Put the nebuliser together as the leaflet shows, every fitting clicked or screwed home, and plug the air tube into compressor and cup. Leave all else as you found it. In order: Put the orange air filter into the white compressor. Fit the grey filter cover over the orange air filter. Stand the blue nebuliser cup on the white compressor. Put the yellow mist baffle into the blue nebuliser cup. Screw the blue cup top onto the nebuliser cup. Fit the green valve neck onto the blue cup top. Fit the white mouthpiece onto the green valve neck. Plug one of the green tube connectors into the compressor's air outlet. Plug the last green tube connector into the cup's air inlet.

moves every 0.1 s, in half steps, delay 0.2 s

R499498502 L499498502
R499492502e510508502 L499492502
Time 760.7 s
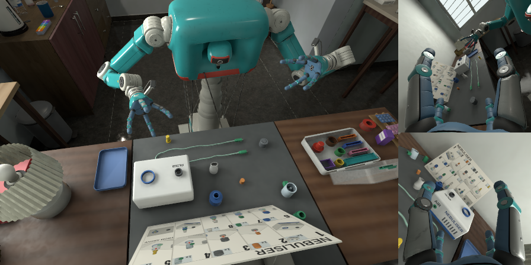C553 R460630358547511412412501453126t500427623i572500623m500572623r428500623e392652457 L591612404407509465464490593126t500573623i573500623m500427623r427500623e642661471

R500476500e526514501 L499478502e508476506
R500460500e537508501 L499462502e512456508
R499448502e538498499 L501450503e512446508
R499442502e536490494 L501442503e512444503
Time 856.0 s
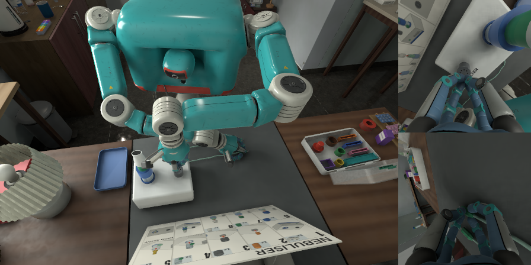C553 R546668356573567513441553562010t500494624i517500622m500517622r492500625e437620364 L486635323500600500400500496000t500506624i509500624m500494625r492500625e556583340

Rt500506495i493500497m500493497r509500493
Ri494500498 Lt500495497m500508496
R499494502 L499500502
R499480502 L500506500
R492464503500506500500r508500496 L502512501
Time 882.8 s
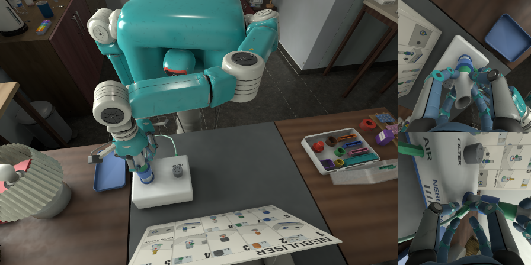C553 R458644333514557419437442449029t500478623i521500623m500521623r478500623e429662426 L461622318500600499400500496024t500518620i520500621m500481621r483500620e527572346

hold
hold
hold
R498486505t500496500i504500500m500504500r496500500 L499518502t500480488i468500479m500531479r528500481
R495472511t500488500i512500500m500512500r488500500 L499508502t500493497i487500495m500512495r511500495
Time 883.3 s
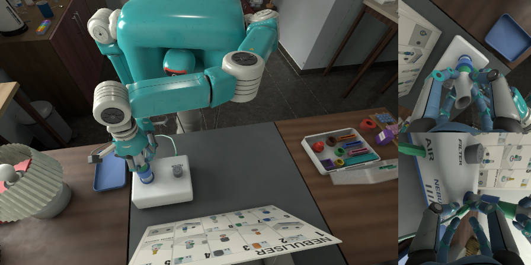C553 R458644333514557419437442449029t500479623i521500623m500521623r479500623e429662426 L461622318500600499400500496024t500518620i520500621m500481621r483500620e527572346

R491460516500498500500e498498484 L500504500t500501500i500500501m500500501r500500501
R480454515500494500500 L500502500t500502500i501500500m500499500r499500500
R455460504500486500500 L499500502t500503500i502500500m500498500r498500500
R432472491500480500500 L501496503t500503500i503500500m500497500r497500500
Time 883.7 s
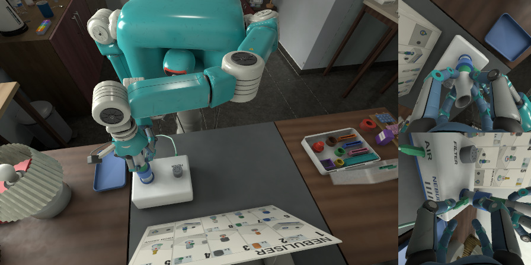C553 R456637336515557419438442447051t500467623i532500623m500531623r468500623e429661423 L461621318500600500400500496028t500521621i522500622m500479622r481500621e526572347

R421478485499474502500 L500488500t500515501i514500500m500485500r484500501
R424480484499474502500 L500478500t500516502i519500500m500481501r481500502
R438484488500480500500 L501466503t500514502i515500501m500485501
R458488492500486500500 L502454505499500502500i508500501
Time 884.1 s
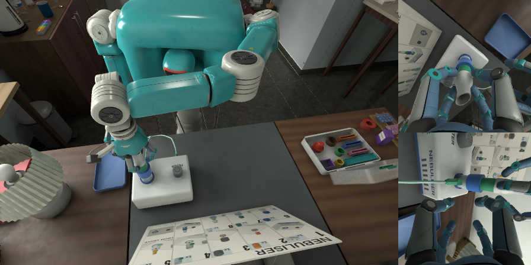C553 R442632334527557422447441439053t500467623i533500623m500533623r467500623e421661417 L461620318500600500400500496044t500529621i529500622m500472622r473500622e527571347

R479494497500492500500 L513436510494500504500t500503501r496500501
L529428519490500509500t500502500r498500500
L550444531485500513500t500501500
L565466540484500517500r499500500
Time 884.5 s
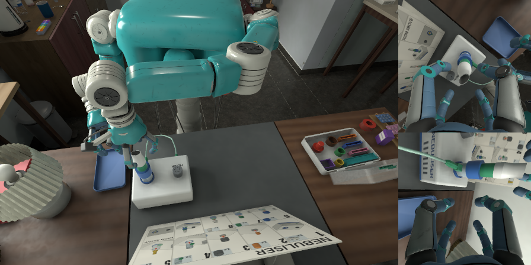C553 R435630332534557425452442434053t500467623i533500623m500533623r467500623e413660412 L462609320498600497400498496065t500539623i541500623m500461623r461500623e528566347

R502498501 L574486546484500517500
L578494550482500516500
L569500546485500513500
L552500536489502510500
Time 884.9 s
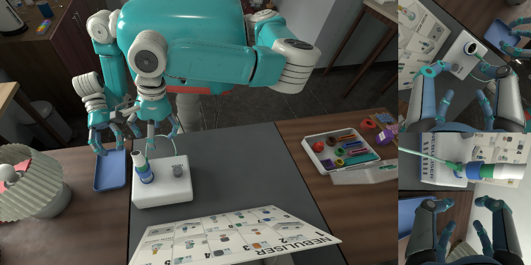C553 R435630332534557425452442434053t500467623i533500623m500533623r467500623e413660413 L476603328487598484401486497066t500540623i541500623m500460623r460500623e550562342

L528500521
L511498509499500502500
L503498503500500500500
hold
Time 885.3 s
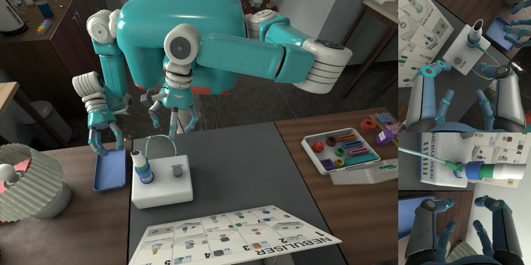C553 R435630332534557425452442434053t500467623i533500623m500533623r467500623e413660412 L485603334481595477402480498066t500540623i541500623m500460623r460500623e566562343

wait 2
L499498502
R501498503
R500498504 L499498502
hold
L499498502
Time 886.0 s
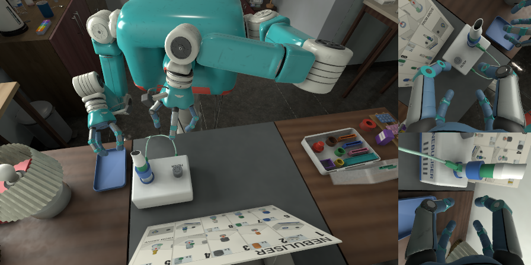C553 R435630332534557425452442434053t500467623i533500623m500533623r467500623e413660413 L485603334481595477402480498066t500540623i541500623m500460623r460500623e566562343

hold
hold
hold
hold
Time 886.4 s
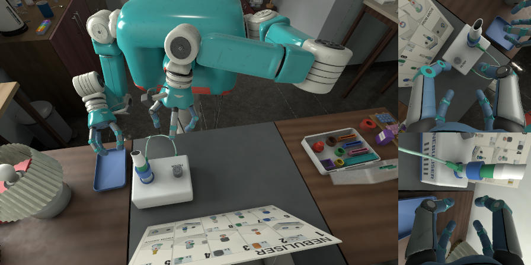C553 R435630332534557425452442434053t500467623i533500623m500533623r467500623e413660413 L485603334481595477402480498066t500540623i541500623m500460623r460500623e566562343

hold
hold
hold
hold
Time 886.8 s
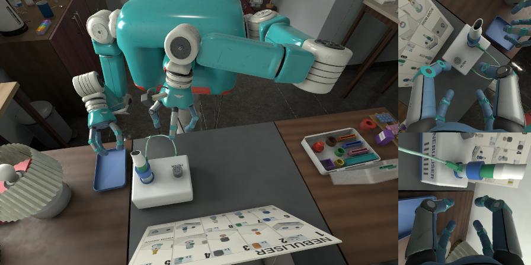C553 R435630332534557425452442434053t500467623i533500623m500533623r467500623e413660413 L485603334481595477402480498066t500540623i541500623m500460623r460500623e566562343

done
